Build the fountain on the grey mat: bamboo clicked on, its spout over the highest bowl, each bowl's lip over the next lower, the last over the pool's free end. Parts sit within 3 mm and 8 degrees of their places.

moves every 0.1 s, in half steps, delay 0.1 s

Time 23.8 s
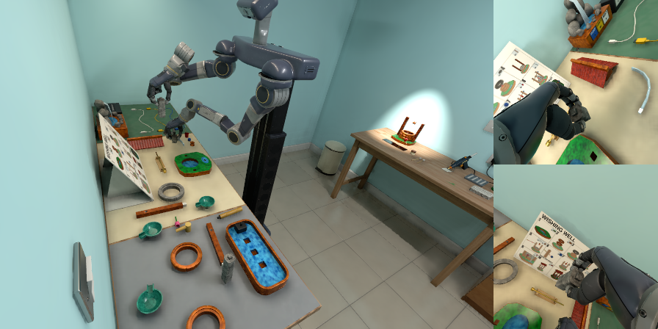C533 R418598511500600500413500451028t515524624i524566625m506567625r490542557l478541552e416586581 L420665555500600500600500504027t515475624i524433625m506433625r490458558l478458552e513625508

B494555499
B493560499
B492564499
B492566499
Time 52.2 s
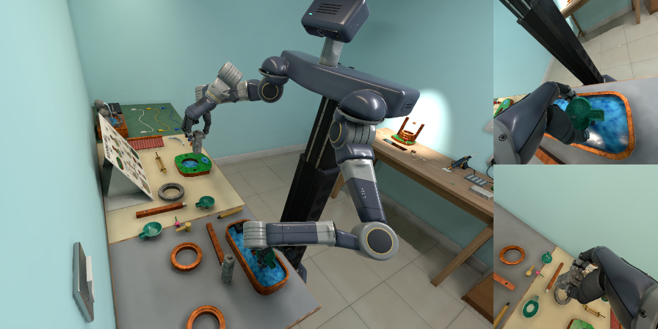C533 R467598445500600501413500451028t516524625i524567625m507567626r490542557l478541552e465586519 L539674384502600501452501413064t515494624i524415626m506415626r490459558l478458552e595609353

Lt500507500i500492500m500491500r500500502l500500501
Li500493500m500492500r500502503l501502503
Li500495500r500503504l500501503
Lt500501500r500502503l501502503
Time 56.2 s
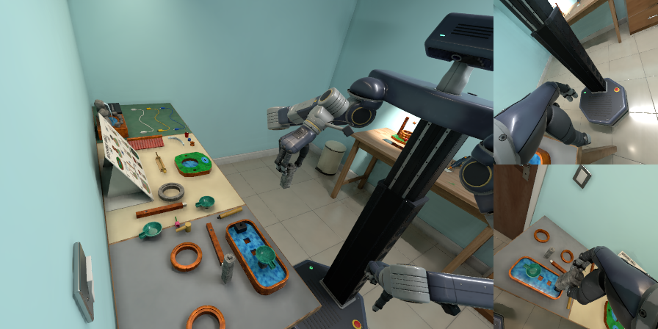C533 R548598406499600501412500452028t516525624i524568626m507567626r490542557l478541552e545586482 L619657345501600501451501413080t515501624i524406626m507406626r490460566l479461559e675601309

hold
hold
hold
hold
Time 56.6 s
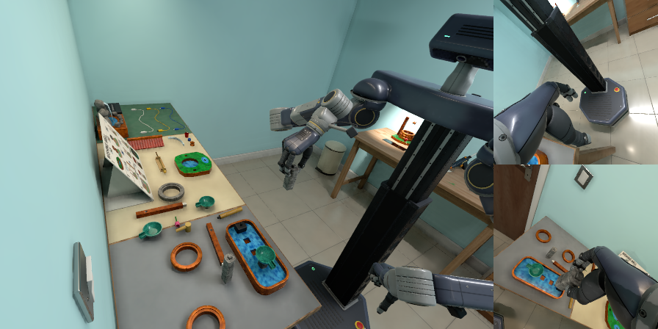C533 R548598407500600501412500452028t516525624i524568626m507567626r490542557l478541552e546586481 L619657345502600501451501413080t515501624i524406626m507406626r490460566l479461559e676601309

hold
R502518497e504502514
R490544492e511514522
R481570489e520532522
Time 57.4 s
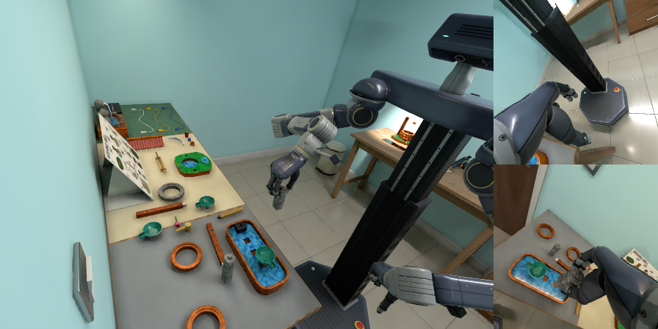C533 R542624402501600502412501452028t516525624i524568626m507567626r490542557l478541552e553597488 L620657345502600501451501413080t515501624i524406626m507406626r490460566l479461559e676601309

R476600482
R476602482500500500500
R475602484e523530497
R476596485500498500500e517524494
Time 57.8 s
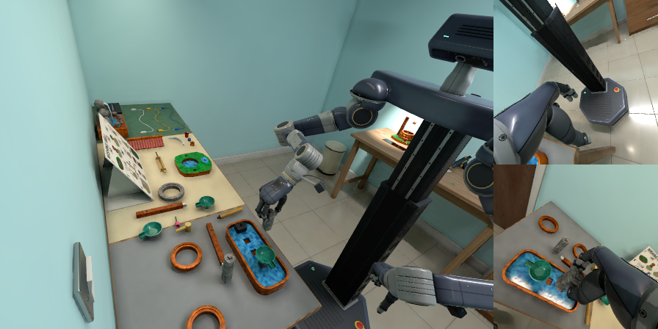C533 R536646397501600503412502452028t516525624i524568626m507567626r490542557l478541552e559605488 L620656345502600501451501413080t515501624i524406626m507406626r490460566l479461559e676601309

R482588488e515524490
R489578491e515524490
R493566496e516520493
R498550499
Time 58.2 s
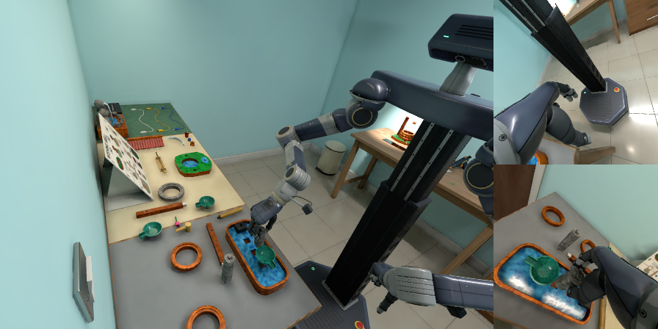C533 R533664395501600503413502451028t516525624i524568626m507567626r490542557l478541552e562610486 L620656345502600501451501413080t515501624i524406626m507406626r490460566l479461559e676601309

R501536503
R501518503
hold
hold
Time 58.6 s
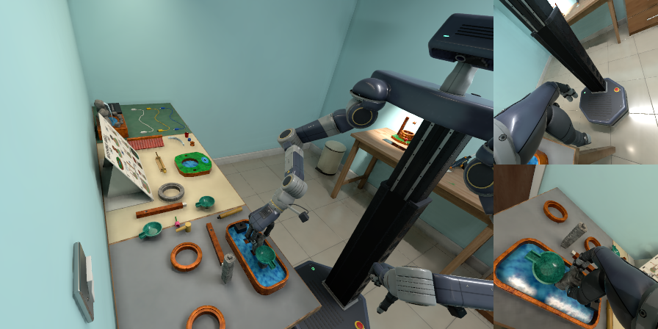C533 R533669395500600503413502451028t516525624i524568626m507567626r490542557l478541552e564612486 L620657345502600501451501413080t515501624i524406626m507406626r490460566l479461559e676601309

hold
hold
R501498503
R500498504t499506499i500497499m499496498
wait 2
R501498503502500501500
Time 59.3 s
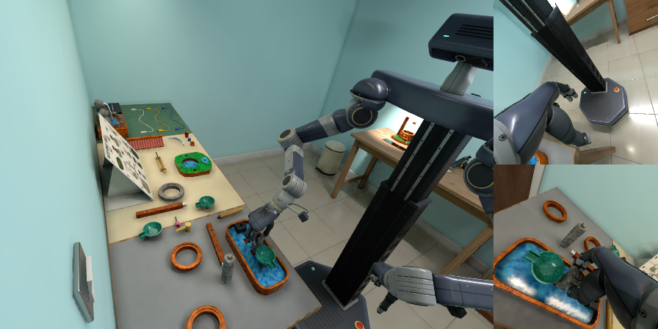C533 R533669396500600503413502451028t515524624i524567625m506567625r490542557l478541552e564612486 L620657345502600501451501413080t515501624i524406626m507406626r490460566l479461559e676601309

hold
R500500500500500500500
R500502500498502499500
R499504502496502500500
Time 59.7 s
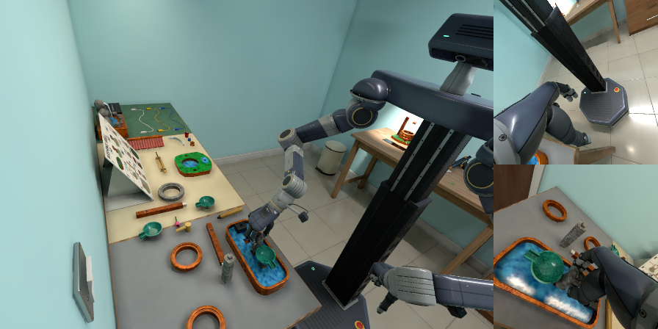C533 R532669396500600503413502451028t515524624i524567625m506567625r490542557l478541552e564612486 L620657345502600501451501413080t515501624i524406626m507406626r490460566l479461559e676601309

R498504503496500500500
R499506502
R502506501498500499500
R502508501
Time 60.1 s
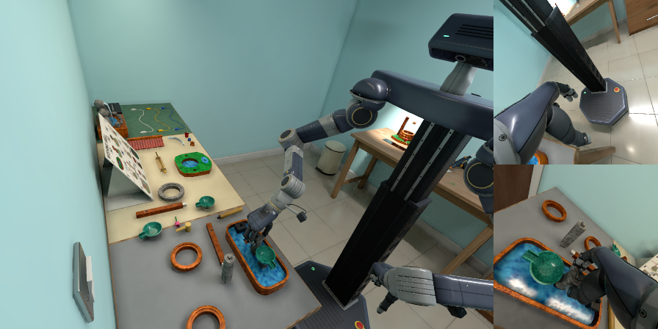C533 R532671396501600501413501452028t515524624i524567625m506567625r490542557l478541552e565613487 L620656345502600501451501413080t515501624i524406626m507406626r490460566l479461559e676601309

R502510501
R502512501
R502512501
R502508501
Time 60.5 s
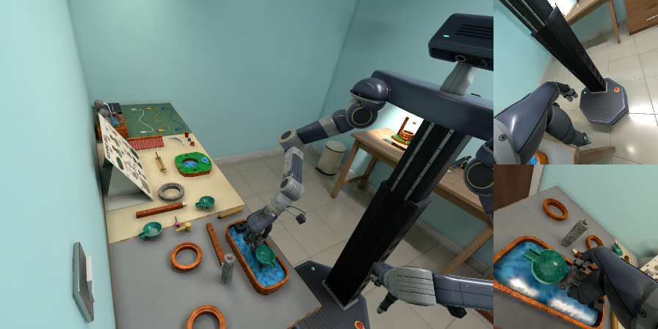C533 R532674396501600501412501452028t515524624i524567625m506567625r490542557l478541552e566614486 L620657345502600501451501413080t515501624i524406626m507406626r490460566l479461559e676601309

hold
R502500501
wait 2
Rt500504500i500499500m500498500
Rt500501500i500499500m500499500
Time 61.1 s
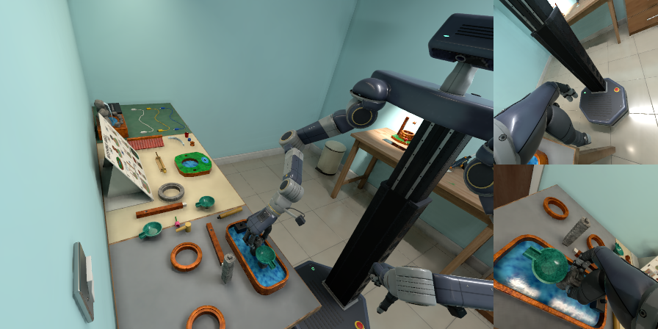C533 R532674396501600501412501452030t515523625i524567625m506567626r490542557l478541552e566614486 L620657345502600501451501413080t515501624i524406626m507406626r490460566l479461559e676601309

Rt500499500i500501500m500501500
Rt500497500i500503500m500503500
Rt500496500i500504500m500504500
Rt500496500i500506500m500506500r500499502l500499501
Rt500498500m500505500r500498503l500499504
Rr500497504l500499503
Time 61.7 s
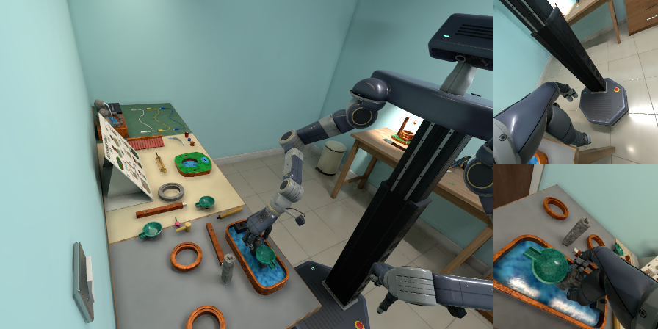C533 R532674395501600501412501452040t515519624i524574625m506574626r490541559l478540554e566614486 L620657345502600501451501413080t515501624i524406626m507406626r490460566l479461559e676601309

Rr500498503
Rm501500500r500500502l500500502
Rr500500502
Rr500500502
Rr500500502l501500502
Rr500501503l501499503
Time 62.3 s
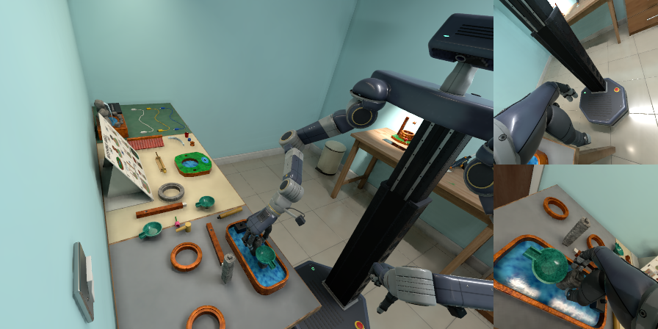C533 R532674395501600501412501452041t515519624i524574625m507575626r490539564l478540557e566614486 L620657345502600501451501413080t515501624i524406626m507406626r490460566l479461559e676601309

Rr500501501
R501490503r500501501
R501470503e487488502
R495452509500504500500t500493500i500507500m500507500e484482507
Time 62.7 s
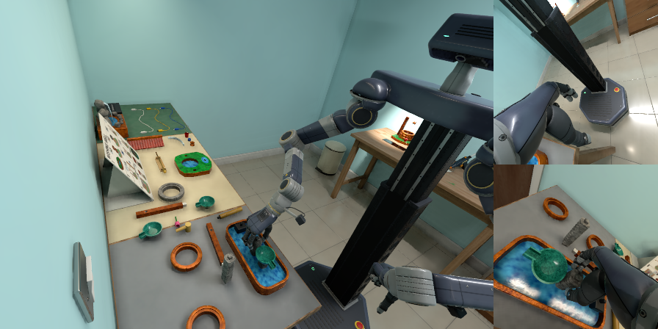C533 R532672396501600501412501452041t515519624i524574625m507574626r490540566l479539560e565613487 L620657345502600501451501413080t515501624i524406626m507406626r490460566l479461559e676601309

R483446523500508500500t500485500i500516500m500516500e487480516
R468458542500514500500t500481500i500519500m500519500e495482525
R450486561500522500500e508490532
R439506573499526502500e517498532
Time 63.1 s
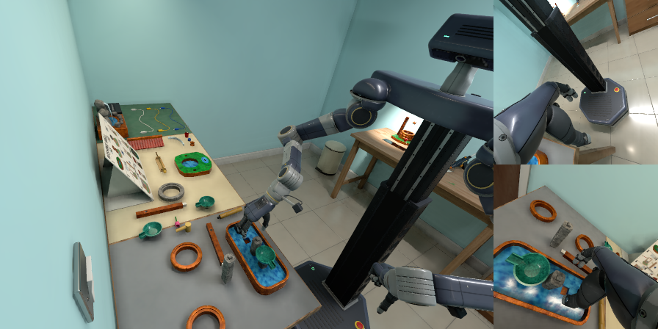C533 R525664404501600501408501461078t515501625i524594625m507594626r490540566l479539560e564610492 L620656345502600501451501413080t515501624i524406626m507406626r490460566l479461559e676601309

R434514578499528502500e517500530
R434516578500528500500e514498524
R435516576502528501500e513498518
R438514575502526501500e510498515
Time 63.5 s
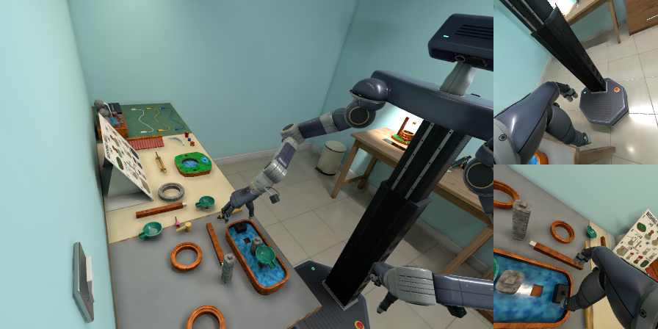C533 R510667420501600500402501482082t515498624i524595625m507595626r490540566l479539560e568609498 L620656345502600501451501413080t515501624i524406626m507406626r490460566l479461559e676601309

R438514575499526502500e507498513
R437514577499528502500e502496508
R437514577500528500500e498496503
R437514577502528501500e494494499
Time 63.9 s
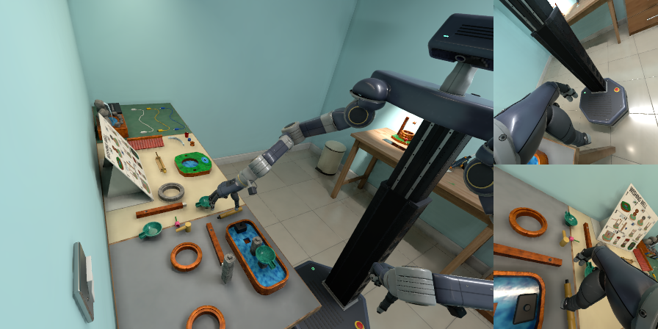C533 R496671437501600500400501502082t515498624i524595625m507595626r490540566l479539560e569609500 L620656345502600501451501413080t515501624i524406626m507406626r490460566l479461559e676601309

R436512574501528503500e490494494
R442510568499526502500e488492493
R451510560499522502500e486492492 L502500501
R462508548502516501500
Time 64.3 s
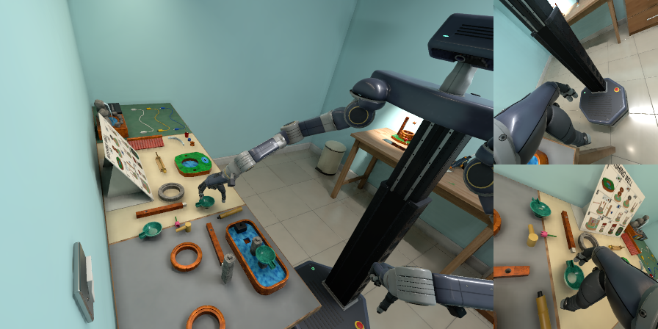C533 R483674452500600500402500521082t515498624i524595625m507595626r490540566l479539560e567607499 L620657345502600501451501413080t515501624i524406626m507406626r490460566l479461559e676601309

R472504535502512501500
R484502521499508502500
R495500509
hold
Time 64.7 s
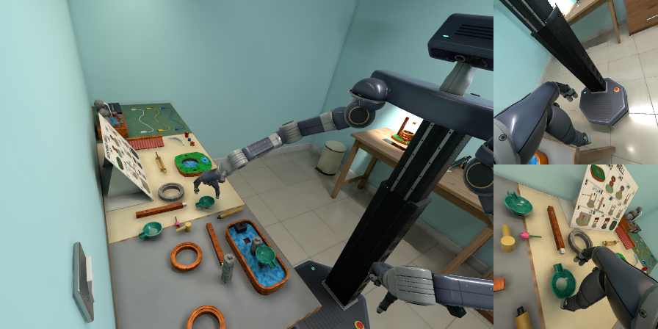C533 R478675457500600499404500527082t515498624i524595625m507595626r490540566l479539560e565606498 L620657345502600501451501413080t515501624i524406626m507406626r490460566l479461559e676601309

R502498501502500501500
hold
hold
hold
R504516500
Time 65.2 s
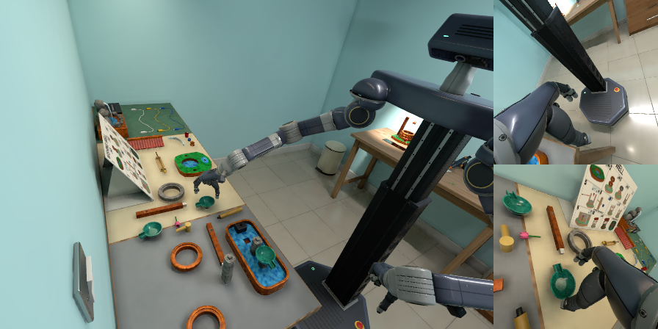C533 R478675457500600500404499527082t515498624i524595625m507595626r490540566l479539560e565606498 L620657345502600501451501413080t515501624i524406626m507406626r490460566l479461559e676601309

R505534498
R505542498498500499500
R504540500
R503534499
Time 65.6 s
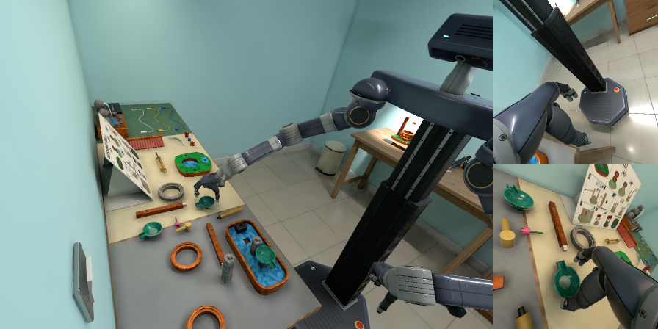C533 R479682457500600500404500527082t515498624i524595625m507595626r490540566l479539560e566609495 L620657345502600501451501413080t515501624i524406626m507406626r490460566l479461559e676601309

R503526499e493502487
R503514499
hold
hold
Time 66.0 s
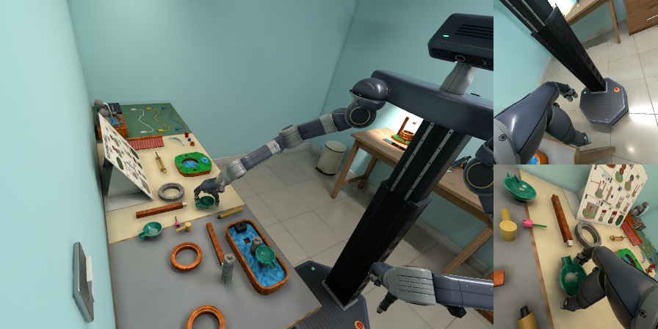C533 R479687456500600499404500527082t515498624i524595625m507595626r490540566l479539560e566610494 L620657345502600501451501413080t515501624i524406626m507406626r490460566l479461559e676601309

R503498502t500504500i500496500m500496500
Ri500495500
Rt500504500i500495500m500496500
Rt500504500i500495500m500495500
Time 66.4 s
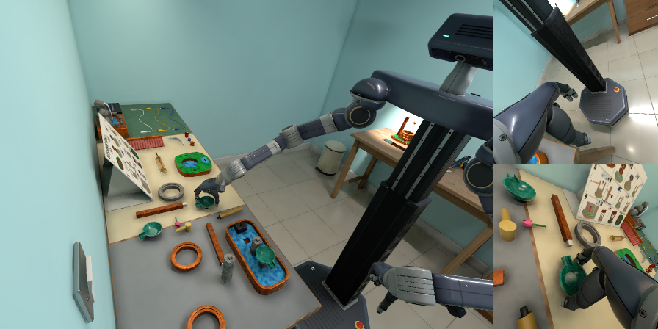C533 R479687457500600499404500527074t515502625i524590625m507591626r490540566l479539560e566610494 L620657345502600501451501413080t515501624i524406626m507406626r490460566l479461559e676601309

Rt500504500i500495500m500495500
Rt500504500i500495500m500495500
Rt500504500i500495500m500495500
Rt500504500i500495500m500495500
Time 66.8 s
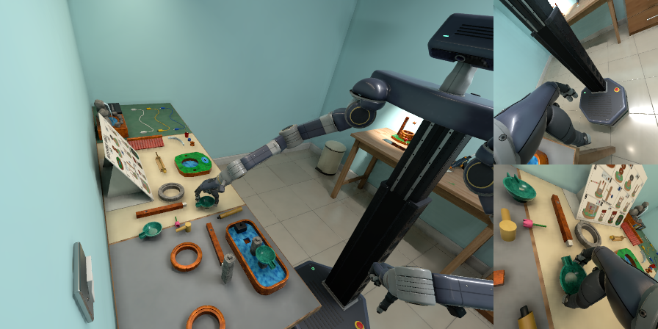C533 R479687457500600499404500527063t515507625i524584625m507584626r490540566l479539560e566610494 L620657345502600501451501413080t515501624i524406626m507406626r490460566l479461559e676601309

Rt500499500i500501500m500495500
Rt500503500i499499500m500499499l500500499
Rt500508500i499497500m500498499r500500497l500500497
Rt500509500l501500497
Ri500496500m500496500r500500497
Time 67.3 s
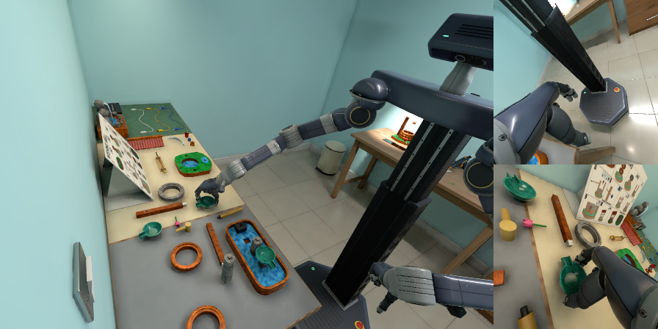C533 R479687457500600499404500527061t515508624i523584625m507584625r491540564l479539557e566610494 L620657345502600501451501413080t515501624i524406626m507406626r490460566l479461559e676601309

Ri500495500r499500497l501501497
hold
Rr500500497l500500498
Rr500501497l500500498
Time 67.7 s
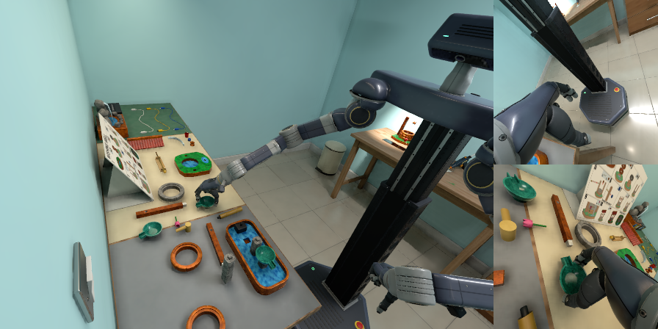C533 R479687457500600499404500527061t515508624i524583625m507583626r490540560l479540555e566610494 L620657345502600501451501413080t515501624i524406626m507406626r490460566l479461559e676601309

R502494501
R500474500
R502450497500498500500t501507500r500501499l500501499
R506426485500492500500
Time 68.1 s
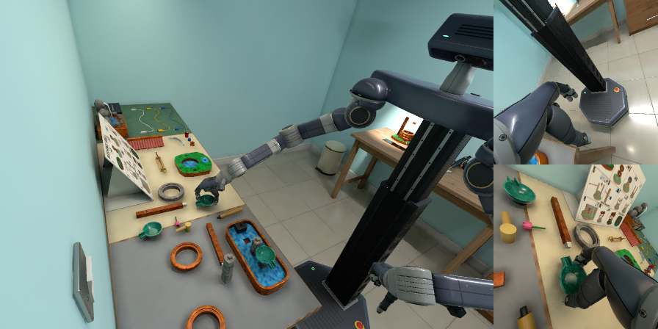C533 R479682456500600499404500527061t515508624i524583625m507583626r490541558l479540553e566609496 L620657345502600501451501413080t515501624i524406626m507406626r490460566l479461559e676601309

R511416472500482500500e491472525
R516434451500472500500e489474517
R520462436500464500500e488484505
R523480430501462498500e488490498
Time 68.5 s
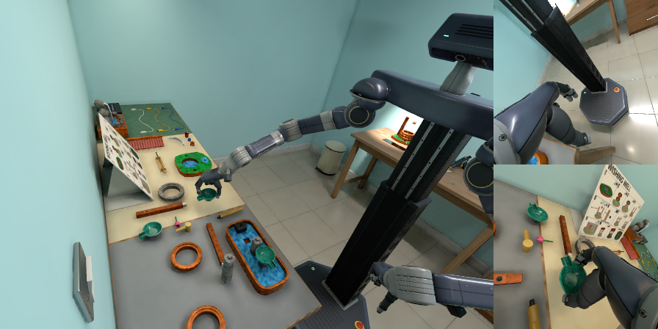C533 R482668446500600500400500508061t515508624i524583625m507583626r490542558l478541552e564604500 L620657345502600501451501413080t515501624i524406626m507406626r490460566l479461559e676601309

R523484430500462500500e486490492
R524484431498462499500e486488492
R527482435498462499500e486486492
R531482437500462500500e487488495
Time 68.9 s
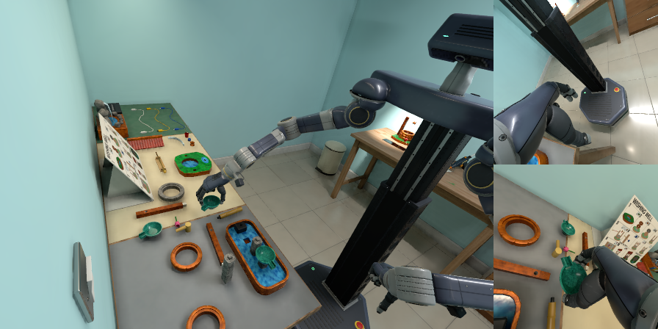C533 R487665431501600500402501479061t515508624i524583625m507583626r490542558l478541552e562602498 L620657345502600501451501413080t515501624i524406626m507406626r490460566l479461559e676601309

R537484438499460502500e489488496
R542484441498460499500e489486499
R546482446498462499500e489486499
R553484449498462499500e493488501
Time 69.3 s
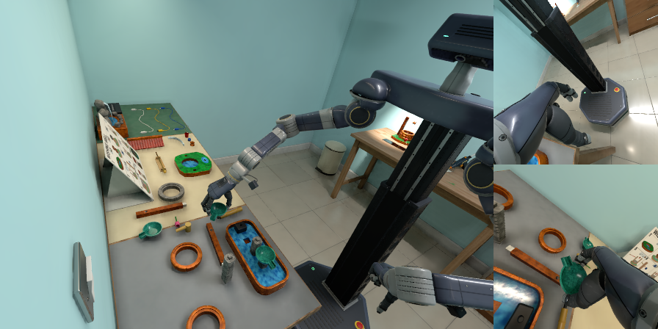C533 R495662418501600500413500451061t515508624i524583625m507583626r490542558l478541552e559599498 L620657345502600501451501413080t515501624i524406626m507406626r490460566l479461559e676601309

R558484452498462499500e493488501
R562482454500462500500e493488501
R568484456500462500500e493488501
R573484458498462499500e495488502
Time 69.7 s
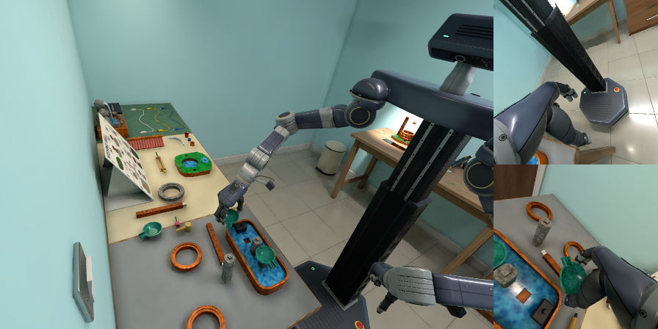C533 R509659408501600500431500428061t515508624i524583625m507583626r490542558l478541552e558596498 L620657345502600501451501413080t515501624i524406626m507406626r490460566l479461559e676601309

R574484461498462499500e493488501
R573484463498462499500e490488497
R575486464498462499500e488488493
R567494466500466500500
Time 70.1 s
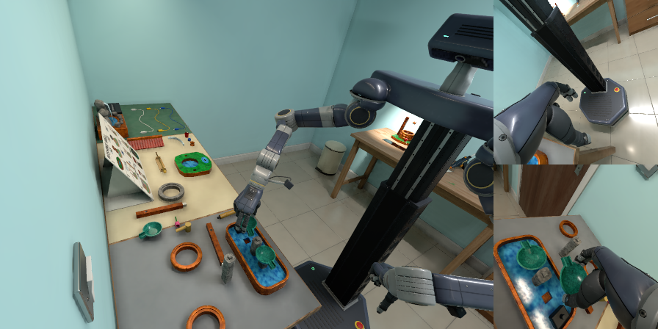C533 R525656399501600499454500411061t515508624i524583625m507583626r490542558l478541552e557594498 L620657345502600501451501413080t515501624i524406626m507406626r490460566l479461559e676601309

R554506473500472500500
R534520484498484499500
R514528496
R503520502
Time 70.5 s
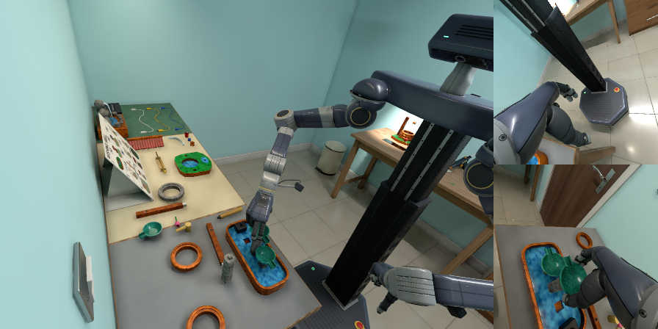C533 R532659395501600499466499406061t515508624i524583625m507583626r490542558l478541552e556596496 L620657345502600501451501413080t515501624i524406626m507406626r490460566l479461559e676602309

R502506501500500500500
hold
hold
R501502503
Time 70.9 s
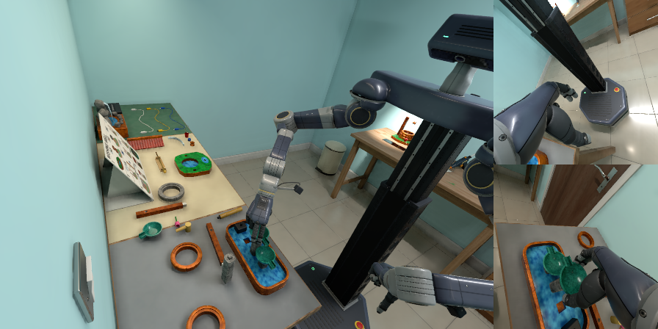C533 R532660395501600499467500406061t515508624i524583625m507583626r490542558l478541552e556596496 L620657345502600501451501413080t515501624i524406626m507406626r490460566l479461559e676602309

R501506503500498500500
R501508503
R502508501
R504510500
